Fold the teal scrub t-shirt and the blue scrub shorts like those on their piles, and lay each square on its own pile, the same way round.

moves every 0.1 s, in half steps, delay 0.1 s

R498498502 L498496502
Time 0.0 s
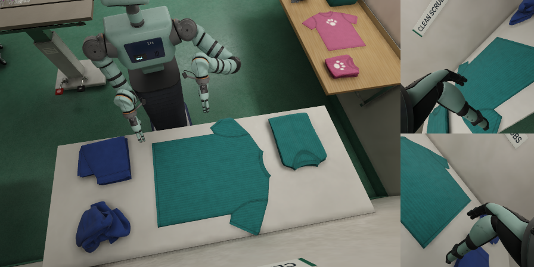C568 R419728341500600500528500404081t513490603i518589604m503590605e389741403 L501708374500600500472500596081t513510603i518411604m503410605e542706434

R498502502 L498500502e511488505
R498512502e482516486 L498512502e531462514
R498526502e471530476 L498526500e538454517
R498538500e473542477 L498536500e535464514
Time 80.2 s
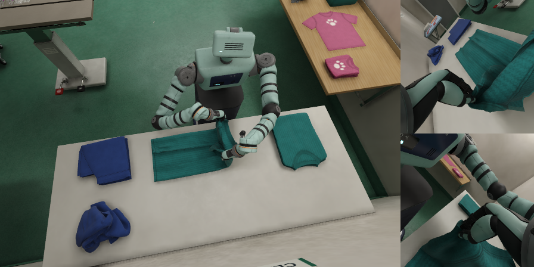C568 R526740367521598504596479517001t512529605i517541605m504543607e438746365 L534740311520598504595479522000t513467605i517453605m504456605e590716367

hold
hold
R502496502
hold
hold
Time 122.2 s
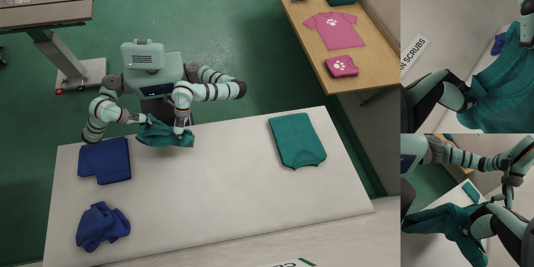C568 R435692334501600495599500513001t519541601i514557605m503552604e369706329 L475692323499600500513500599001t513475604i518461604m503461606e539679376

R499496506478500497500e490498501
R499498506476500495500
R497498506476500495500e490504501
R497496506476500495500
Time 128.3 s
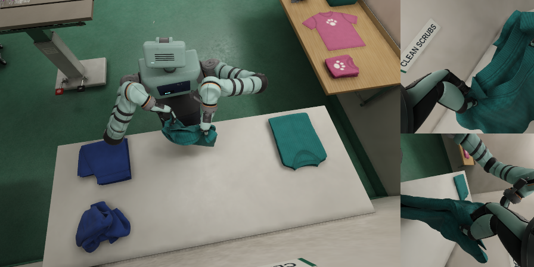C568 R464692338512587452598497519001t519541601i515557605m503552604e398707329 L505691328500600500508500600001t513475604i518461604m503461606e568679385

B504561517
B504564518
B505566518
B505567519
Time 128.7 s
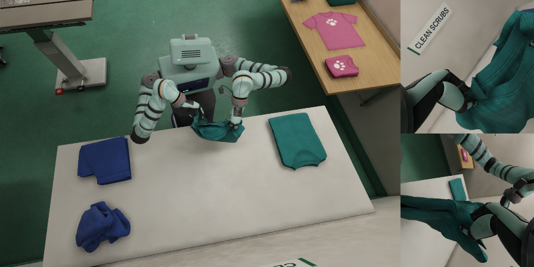C568 R496692343514587452597497524001t520541601i515557605m503552604e430707331 L538691336500600500503500600001t513475604i518461604m503461606e597679395

B505569519
B505571519
B505571519
B504570520
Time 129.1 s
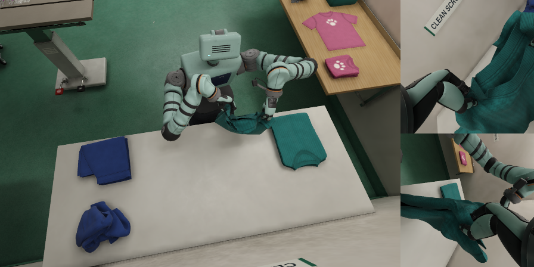C568 R533692351517587453596497530001t520541601i515557605m503552604e467707335 L574692346500600500497500600001t513475604i518461604m503461606e630679409

B504569520
B504567519
B505565518
B505561517
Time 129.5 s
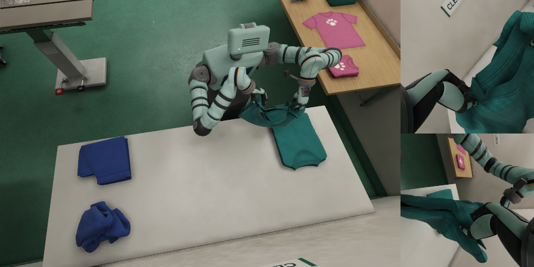C568 R569692362519587454594498535000t520541601i515557605m503552604e504707341 L611691360499600500491500600001t513475604i518461604m503461606e662679425

B504558516
B503555515
B503549513
B504544512
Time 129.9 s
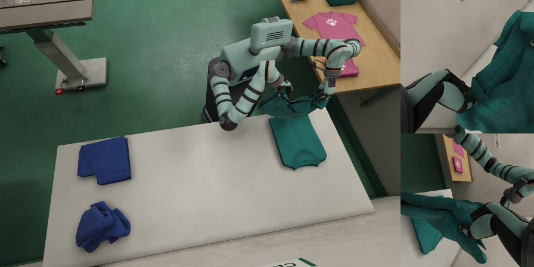C568 R602692373522587455591498540000t520542601i515557605m503552604e541707350 L644692374499600500486500599001t513475604i518461604m503461606e694679444

B503539511
B502533509
B502527507
B502521506
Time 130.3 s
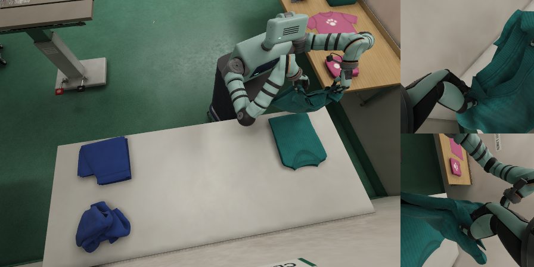C568 R621692381523587456590498543000t520542601i515557605m503552604e559707355 L663692382499600500483500598001t513475604i518461604m503461606e709679453

B501515504
B501508502
hold
hold
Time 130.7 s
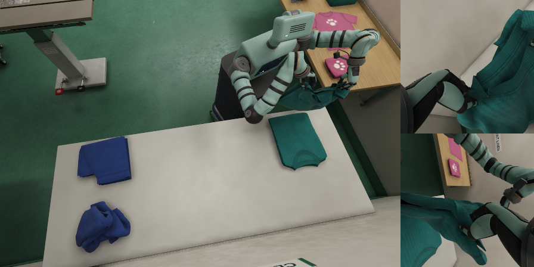C568 R627691384524587456590498544000t520542601i515557605m503552604e563707357 L669692386499600499482500598001t513475604i518461604m503461606e713679455

hold
hold
hold
hold
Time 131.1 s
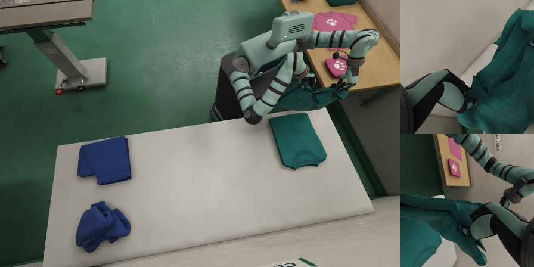C568 R626692383524587457590497544000t520542601i515557605m503552604e564707357 L668691385500600500482500598001t513475604i518461604m503461606e713679456

hold
hold
hold
hold
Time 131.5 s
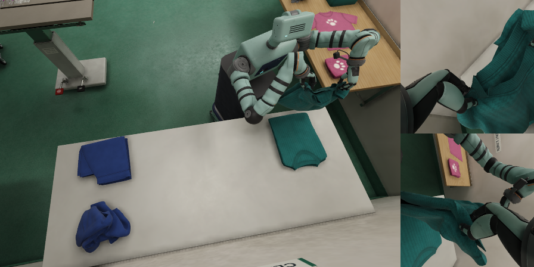C568 R626692383524587456590497544000t520542601i515557605m503552604e564707357 L668692385499600500482500598001t513475604i518461604m503461606e713679456

hold
hold
hold
hold
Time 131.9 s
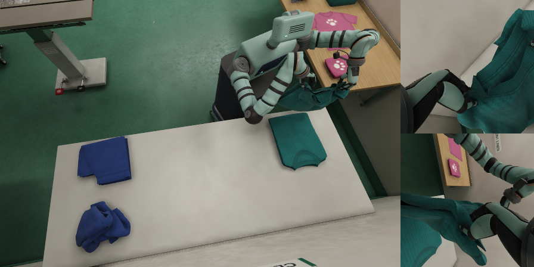C568 R626692383524587456590497544000t520542601i515557605m503552604e564707357 L668691385500600500482500598001t513475604i518461604m503461606e713679456

hold
hold
hold
hold
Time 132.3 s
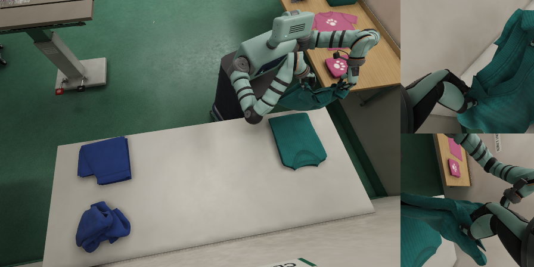C568 R626692383524587456590497544000t520542601i515557605m503552604e564707357 L668691385500600500482500598001t513475604i518461604m503461606e713679456

hold
hold
hold
hold
R498506502496502502500 L496504503
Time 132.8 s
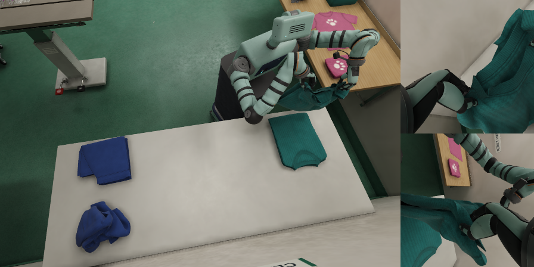C568 R626692383524587456590497544000t520542601i515557605m503552604e564707357 L668691385500600500482500598001t513475604i518461604m503461606e713679456

R496516502493502505500 L496514503
R496524502489504507500 L496522503
R496530500487504507500 L494526503
R496536500485504508500 L492532503
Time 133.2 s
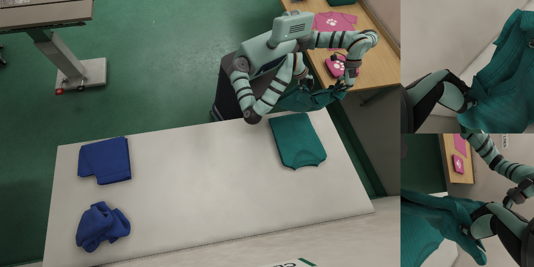C568 R626697383519584449591505542000t520542601i515557605m503552604e562708356 L667697386500600500482500598001t513475604i518461604m503461606e714681456

R496540498485506510500e498514500 L492536501
R497540496487506508500e502520500 L494534501
R499538494491504507500e500528500 L496534500
R499538490e498540500 L499536494
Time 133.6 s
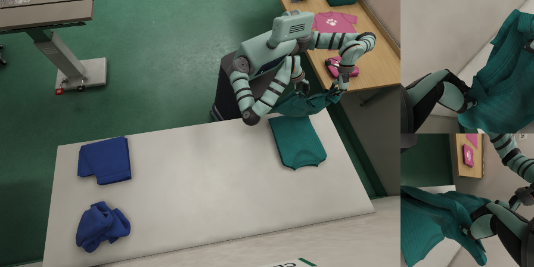C568 R625707381511580441592515537000t520542601i515557605m503552604e561712356 L666705385500600500482500598001t513475604i518461604m503461606e715685455

R500536486500500502500e498550502 L499536488
R502536482502500500500e502556504 L500538482
R502534480504500500500e499558506 L503534478
R503534478e499558508 L505534476
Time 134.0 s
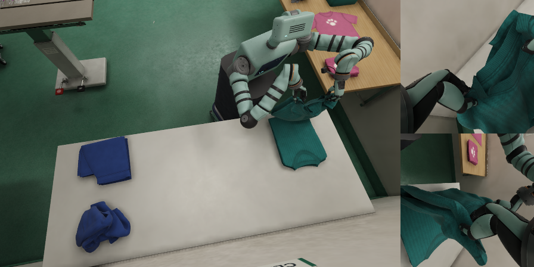C568 R626715377511580441591515538000t520542601i515557605m503552604e561720356 L667713382499600500482500598001t513475604i518461604m503461606e716690453

R503532478502500500500e501558510 L505534476
R503534478502500500500 L505536476
R503532476504500500500 L505534474
R505532476506500501500 L503532476
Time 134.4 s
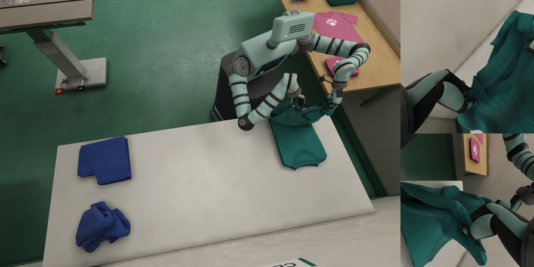C568 R627724371510582444591515539000t520542601i515557605m503552604e560735359 L668723375500600500482500598001t513475604i518461604m503461606e716698449

R503532476506502501500 L503532478
R503530478506502501500e506548519 L503530476
R503530476508500501500e508548521 L503530476
R503530474508500503500e508544521 L503530474
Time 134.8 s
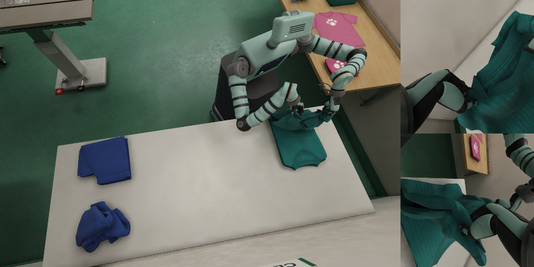C568 R628731366510585448591513539000t520542601i515557605m503551604e560743362 L669729370499600500482500598001t513475604i518461604m503461606e715702446

R505528474508500503500 L505530472
R505528474508500501500 L505530472
R503528474506500501500 L505530474
R503524474506500501500 L503526476
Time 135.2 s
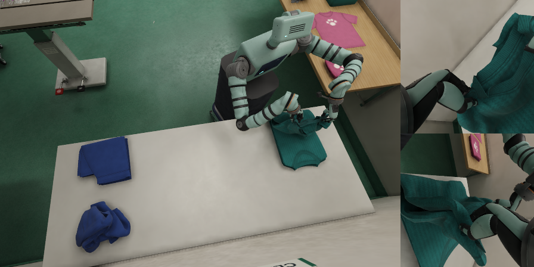C568 R629738360508588454591512540000t520542601i515557605m503551604e561751366 L670737363499600500482500598001t513475604i518461604m503461606e714708443

R503520476506502501500 L503522478
R502518482504502500500 L502516482
R501512488502500500500 L501510488
R500504496 L501504494
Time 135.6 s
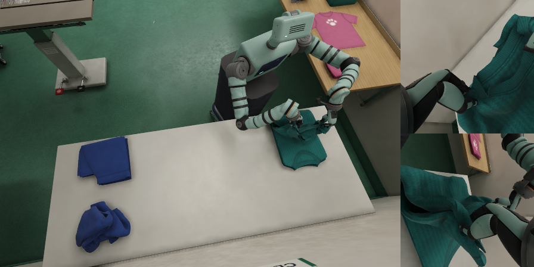C568 R630744355508590458591511540000t520542601i515557605m503551604e562756369 L671742358499600500482500598001t513475604i518461604m503461606e712712440

hold
R498496502
hold
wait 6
R500500498502500500500 L500500498
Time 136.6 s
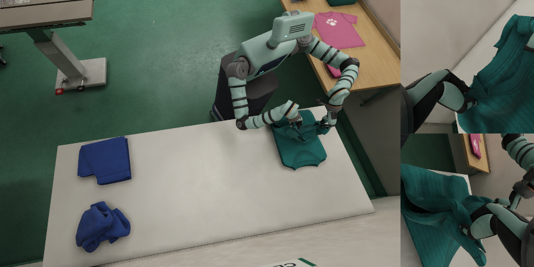C568 R630744354508590458591511540000t520542601i515557605m503551604e562757369 L671743357500600500482500598001t513475604i518461604m503461606e711713440

R501506492504500500500e513508508 L501506492
R502510484506500501500e515510510 L502512486
R502514480506500501500 L502514482
R502516480508500501500 L502516480
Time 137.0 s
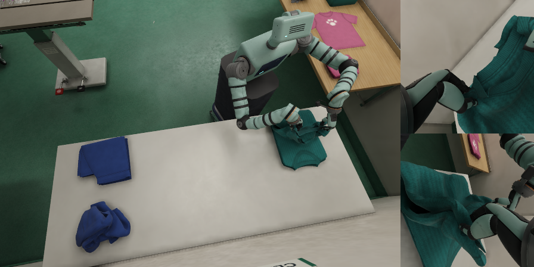C568 R631747351507592462591510541000t520542601i515557605m503551604e564758371 L672746354499600500482500598001t513475604i518461604m503461606e710715438

R503518478508502503500 L503518478
R503518476508502503500 L503520478
R503518476508500501500 L503520478
R503520476508500501500 L503520478
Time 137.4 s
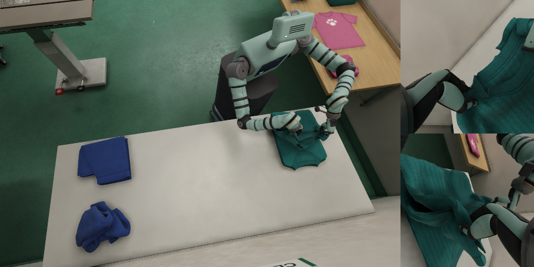C568 R631751346505595468591509541000t520542601i515557605m503551604e565759372 L673750349499600500482500598001t513475604i518461604m503461606e708717436

R503520476508500501500e519504508 L503520478
R503518476508500501500e519502508 L503520478
R503518478508500501500e516498504 L505520478
R503518478510500503500e514496502 L505520478
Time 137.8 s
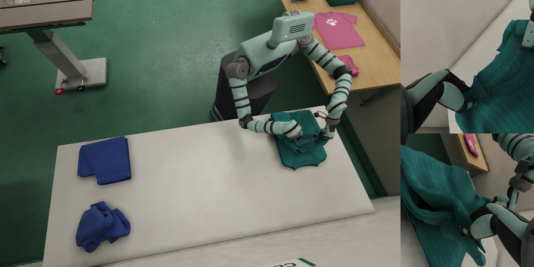C568 R632757340505597476590506542000t521542601i515557605m503551604e568760373 L674756343499600500482500598001t513475604i518461604m503461606e704721432

R503518476510502503500 L503520478
R503520476508502501500 L503520478
R503518478508500501500 L503520478
R503518478508500501500 L503520478
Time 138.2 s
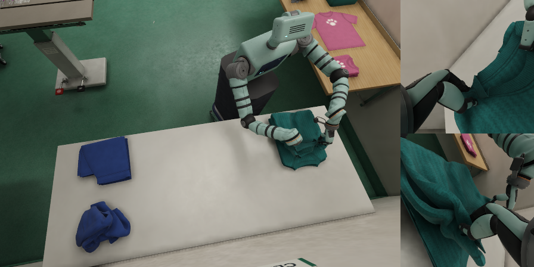C568 R633762335503598483591504542000t521542601i515557605m503551604e570759373 L674761338499600500482500598001t513475604i518461604m503461606e701723430

R503518478508500501500 L502520480
R503518478508500503500 L502522480
R503518478508502503500 L502522480
R502518482508502501500 L504520484
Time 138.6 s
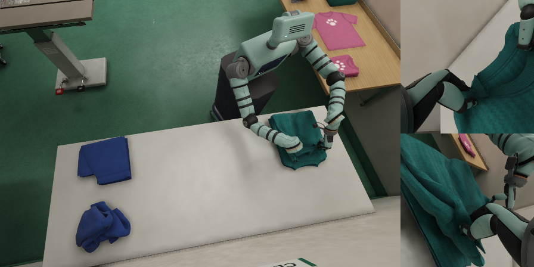C568 R634767329502599490590503543000t521542601i515557605m503551604e573756372 L675766333499600500482500598001t513475604i518461604m503461606e696725427

R502514486506500501500 L502518486
R499510490 L501514490
R499506494502500500500 L501510492
R500502498
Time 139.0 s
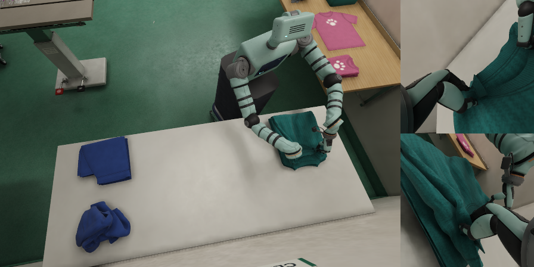C568 R634771326501600494590502543000t521542601i515557605m503551604e575753371 L676771329500600500482500598001t513475604i518461604m503461606e693727425

hold
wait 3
R500500502 L500500502t505461479
R500502502502500500500t496517490i502479493m501496498 L500502502t503469486i497516491m501507495
R498502502t493491502i503498499m501510501 L500502502t500493498i500493501m500485501
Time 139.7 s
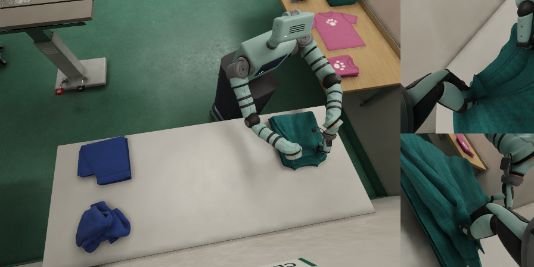C568 R635771326501600495590501543000t521541601i515557605m503551604e575752371 L676771329500600500482500598001t513475604i518461604m503461606e691728424

R498502500502502500500t492467504i503515500m501519502 L500502502t499518501i501471502m499465501
R498502502t492462503i502519500m500520501 L500502502t499525501i501465500m499470500
R498500502502500500500t494463499i502520499m500517500 L500502502t499529499i499469497m500481498
R500500504t498483499i501515499m500509500 L500500504500502500500t500521498i499485498m500491498
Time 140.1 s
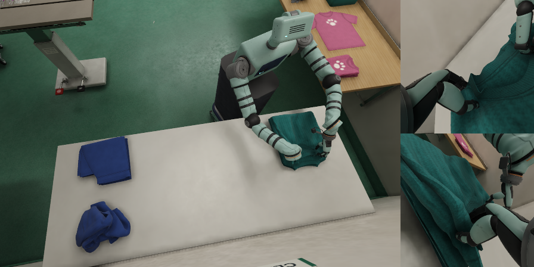C568 R634772325501600497591500542046t514511605i517571606m503570606e575752370 L676773329500600500482500598046t513489605i519432606m503431607e691728424

R500498504502500502500t500496500i501510499 L500498504t500514497i499496500
R498498504i500505499m500502500 L500498502
R498498502502500500500
R498500502t500502500i500499500 L500498502t500493502i500505500m500502500
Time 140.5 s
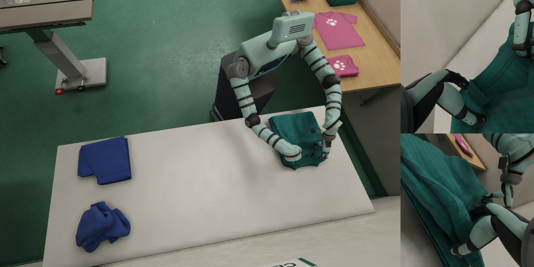C568 R634773326500600498591501542065t512501605i518582605m503575605e575752370 L676773329500600500482500598068t513505603i518423605m503425605e691728424

R498498504502500500500i500498501 L500498502t500481503i500510500m500506500
Ri500496501 L500498502t501470501i499516499m500509499
Ri500496501 Lt501473499i499514499m500509499
R496498502i500496500 L500496500t501485498i500508499m500507499
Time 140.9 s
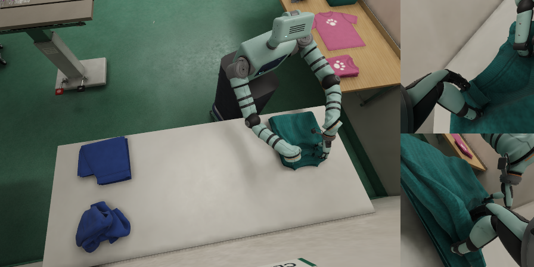C568 R634773326500600500591500543062t513503605i518580605m503576605e575751370 L676773328499600500482500598039t513486605i517436605m503432605e691728424

Ri500496500 L500496498t500492498i500507499m500509500
R496498503i500496500m500501500 L500498498t500497499m500508500
R494496503 L500498496t499500500i500503500
R494496501i499497501 L500498496m500504500
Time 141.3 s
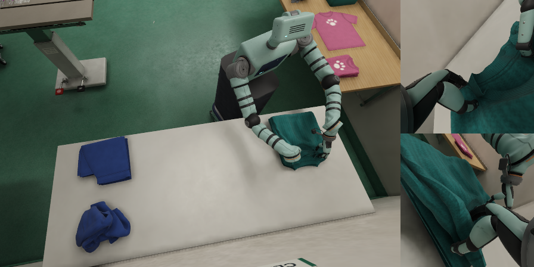C568 R633773325500600500591500542061t513503605i518577605m503576605e575752370 L676773328499600500482500598022t514477604i517444604m503440605e690728423

R494498501 L500498496t499501500
R492498503 L500498496
Ri500498500 L500498496m500501500
R496498503 Lt500499500
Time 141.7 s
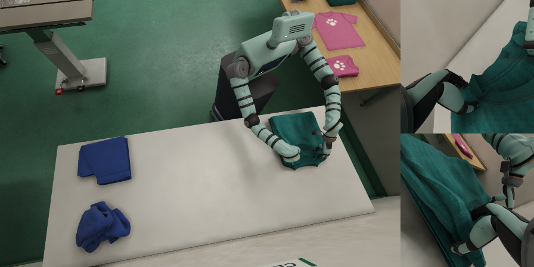C568 R632773325500600500591500542060t513503605i517576606m503577605e574752370 L676773326499600500482500598023t513480604i517445604m503444605e688728422

Lt500499500
Rm501499501
Lt500499500i500499501
R500496502m501498500 L502496504
R498486502 L500486502
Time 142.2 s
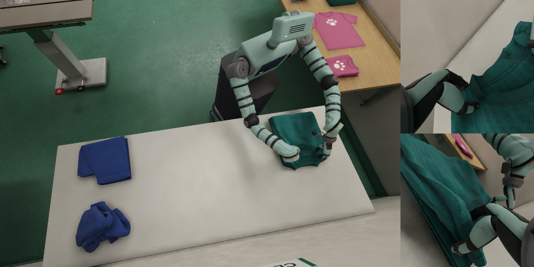C568 R632773325500600500591500542060t513503605i517575605m504577606e574752370 L676773325499600500482500598025t513481604i517444605m504445605e687728422

R498474502i501499500 L500474500
R498462504i501500500m500499500 L500462502
R496454503500502500500i500501500m499500500e507480493 L500454504
R491448505498510500500 L499450506
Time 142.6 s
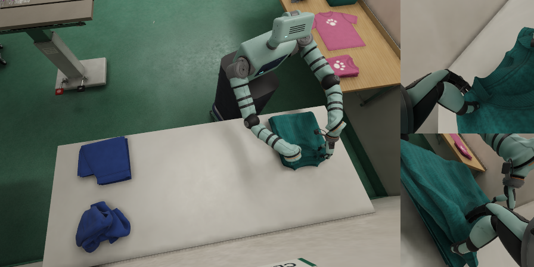C568 R631767325500600500591500542059t513503605i518574605m504575605e573750369 L677767325500600500482500598024t513481604i517443605m504445605e688725421

R489444509496520500500 L501448508500502500500i501497500m500496501
R484446512496524498500 L503448512500504500500t500506500i501492500m500490501
R482448516496526498500 L502448518500506500500t500511500i500487500m500486500
R477448521498526498500 L503450523t500516500i500484500m500484500
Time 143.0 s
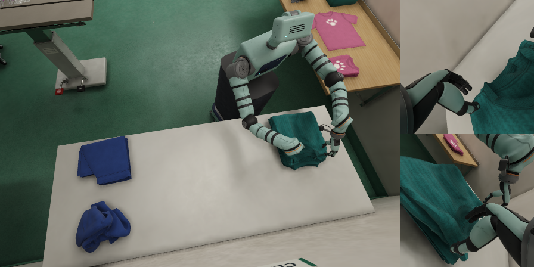C568 R629756326501600497596500528059t513503605i518575606m503575605e570750368 L677757326500600500485500599032t513483604i518439606m503438606e690721422

R473448525498524498500 L507454527500504500500
R468450528496524498500e466504494 L506456531500504500500m500493500
R464452530496524498500e464502494 L508458535500504500500
R464458532498524500500e461498493 L508462537500504500500
